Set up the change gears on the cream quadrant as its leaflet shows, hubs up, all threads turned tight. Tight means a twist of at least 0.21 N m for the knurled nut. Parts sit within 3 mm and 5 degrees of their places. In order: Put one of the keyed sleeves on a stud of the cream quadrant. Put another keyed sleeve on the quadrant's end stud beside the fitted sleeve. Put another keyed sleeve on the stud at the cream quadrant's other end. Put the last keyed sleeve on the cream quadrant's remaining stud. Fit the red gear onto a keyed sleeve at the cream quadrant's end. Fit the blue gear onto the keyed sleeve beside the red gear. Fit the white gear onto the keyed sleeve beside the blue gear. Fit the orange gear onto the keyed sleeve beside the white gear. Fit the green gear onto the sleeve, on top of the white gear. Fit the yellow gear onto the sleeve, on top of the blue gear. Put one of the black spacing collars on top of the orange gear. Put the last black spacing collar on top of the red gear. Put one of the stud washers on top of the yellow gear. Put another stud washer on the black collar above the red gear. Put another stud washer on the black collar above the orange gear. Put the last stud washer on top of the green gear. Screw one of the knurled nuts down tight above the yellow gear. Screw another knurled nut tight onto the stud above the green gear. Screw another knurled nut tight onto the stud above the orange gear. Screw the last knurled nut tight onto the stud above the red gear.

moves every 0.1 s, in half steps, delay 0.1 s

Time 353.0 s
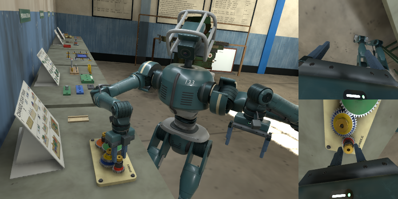C520 R481633432500600499572500570035e447591499 L596602419500600500417500556110e661577440

R502500500500482500500
R500500500500438500500
R500500500500400500500
R500500500500386500500
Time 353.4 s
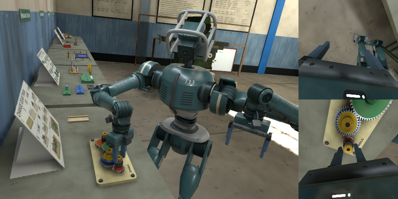C520 R482633432500600499546500589035e447590499 L596602419500600500417500556110e661577440

R500500500500386500500
R500500500500386500500
R500500500500386500500
R498498500500386500500
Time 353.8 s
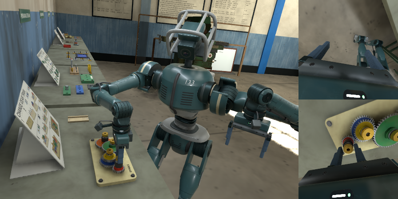C520 R482633432500600500452501588035e446587499 L596602419500600500417500556110e661577440

R500500500500386500500
R500500500500384500500
R500500500500386500500
R500500500500386500500
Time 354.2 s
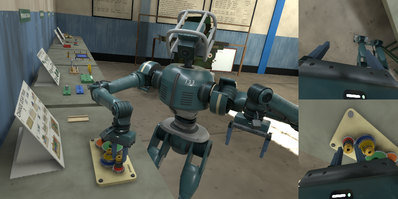C520 R482633432500600500405500530035e446585498 L596602419500600500417500556110e661577440

R500500500500386500500
R500500500500388500500
R500500500500386500500
R500500500500386500500
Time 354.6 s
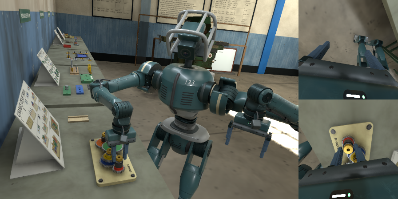C520 R482633432500600500422500438035e446583498 L596602419500600500417500556110e661577440

R500500500500386500500
R500500500500384500500
R500500500500402500480
R500500500500448500500
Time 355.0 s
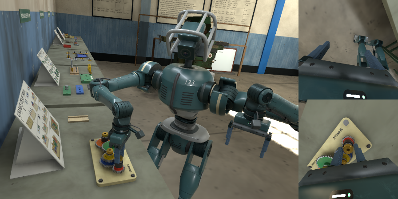C520 R482633432500600500492500400032e445582498 L596602419500600500417500556110e661577440

hold
hold
R500500500500516500500
R500500500500556500500
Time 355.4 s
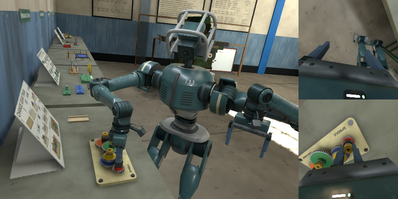C520 R482633432500600500494500400025e445581499 L596602419500600500417500556110e661577440

R500500500500588500500
R500500500500600500500
R500500500500600500500
R500500500500602500500
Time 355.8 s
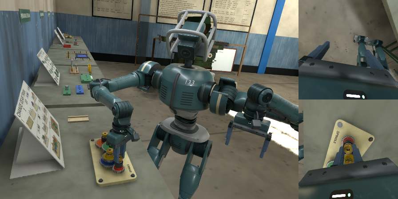C520 R482633432500600500430500428025e446583498 L596602419500600500417500556110e661577440

R500500500500600500500
R500500500500600498500
R500500500500600500500
R500500500500600500500
